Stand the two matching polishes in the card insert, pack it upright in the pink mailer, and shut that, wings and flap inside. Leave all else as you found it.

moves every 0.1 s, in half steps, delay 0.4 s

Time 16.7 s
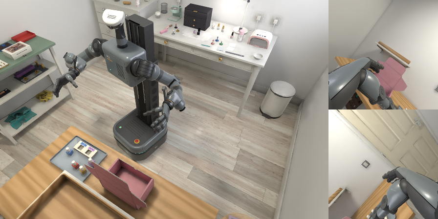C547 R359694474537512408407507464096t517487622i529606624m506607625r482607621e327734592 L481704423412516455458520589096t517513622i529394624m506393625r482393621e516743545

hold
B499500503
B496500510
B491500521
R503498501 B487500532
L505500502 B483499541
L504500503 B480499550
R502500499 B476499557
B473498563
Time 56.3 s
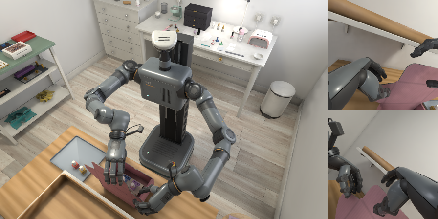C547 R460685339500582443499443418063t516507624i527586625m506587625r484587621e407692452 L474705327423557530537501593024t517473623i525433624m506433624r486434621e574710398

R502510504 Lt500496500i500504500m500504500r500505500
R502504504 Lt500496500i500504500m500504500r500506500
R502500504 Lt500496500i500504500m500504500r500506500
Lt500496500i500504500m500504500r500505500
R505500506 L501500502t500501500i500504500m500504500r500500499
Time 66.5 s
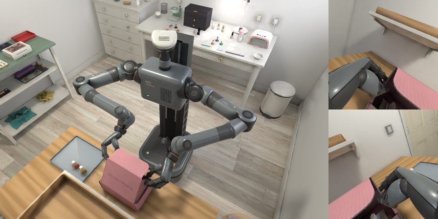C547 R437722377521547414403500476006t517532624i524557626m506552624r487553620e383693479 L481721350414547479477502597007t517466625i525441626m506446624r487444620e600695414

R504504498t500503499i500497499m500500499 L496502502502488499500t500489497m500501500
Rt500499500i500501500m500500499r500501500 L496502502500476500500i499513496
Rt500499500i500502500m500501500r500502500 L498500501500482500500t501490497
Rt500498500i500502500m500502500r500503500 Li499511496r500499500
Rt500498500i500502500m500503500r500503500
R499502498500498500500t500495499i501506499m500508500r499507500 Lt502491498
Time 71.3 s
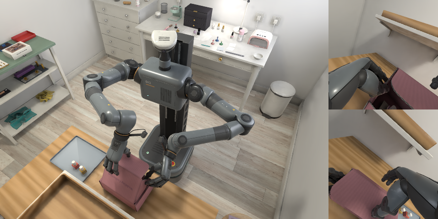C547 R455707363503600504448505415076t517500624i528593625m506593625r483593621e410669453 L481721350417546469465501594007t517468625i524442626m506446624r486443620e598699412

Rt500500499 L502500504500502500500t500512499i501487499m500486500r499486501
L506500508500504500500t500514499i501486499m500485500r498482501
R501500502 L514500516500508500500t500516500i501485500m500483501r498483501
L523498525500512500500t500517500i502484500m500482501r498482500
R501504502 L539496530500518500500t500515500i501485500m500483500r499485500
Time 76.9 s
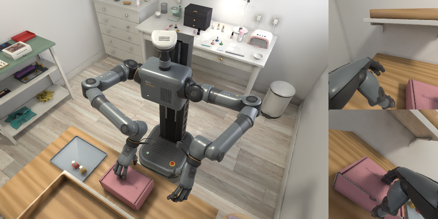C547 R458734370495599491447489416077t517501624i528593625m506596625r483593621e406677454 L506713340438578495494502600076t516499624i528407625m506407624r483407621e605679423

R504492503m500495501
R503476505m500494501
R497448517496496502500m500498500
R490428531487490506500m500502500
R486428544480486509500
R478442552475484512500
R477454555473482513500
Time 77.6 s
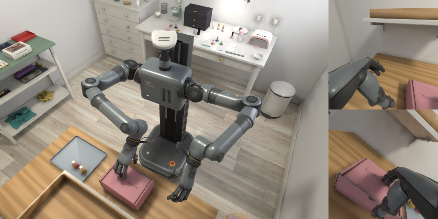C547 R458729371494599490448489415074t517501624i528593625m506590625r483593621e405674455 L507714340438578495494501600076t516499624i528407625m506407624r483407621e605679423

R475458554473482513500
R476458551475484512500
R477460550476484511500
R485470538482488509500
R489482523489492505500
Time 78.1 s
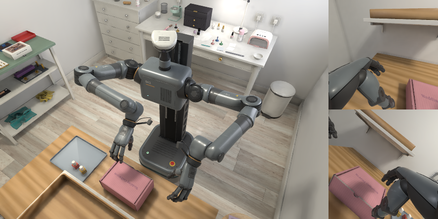C547 R452713383487593466464464414075t517501624i528593625m506592625r483593621e392666471 L506713340438578495494501600076t516499624i528407625m506407624r483407621e605679423

R494492510
R497498504498500501500
hold
hold
hold
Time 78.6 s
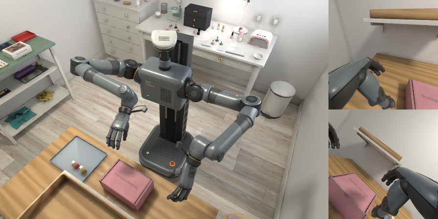C547 R448706392486586451475449417075t517501624i528593625m506592625r483593621e386663484 L506713340438578495494502600076t516499624i528407625m506407624r483407621e605679423

hold
hold
hold
hold
hold
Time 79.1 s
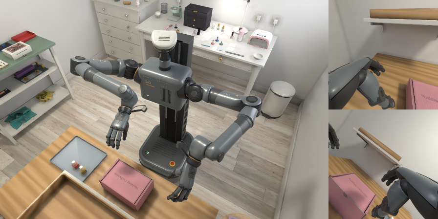C547 R448706392485586451475449418075t517501624i528593625m506592625r483593621e386663484 L506713340438578495494502600076t516499624i528407625m506407624r483407621e605679423

hold
hold
hold
hold
hold
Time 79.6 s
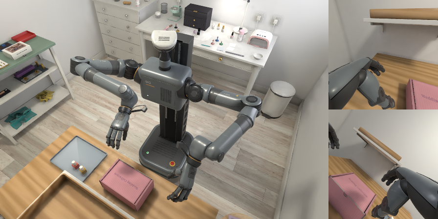C547 R448706392485586451475449418075t517501624i528593625m506592625r483593621e386663484 L506713340438578495494502600076t516499624i528407625m506407624r483407621e605679423

done
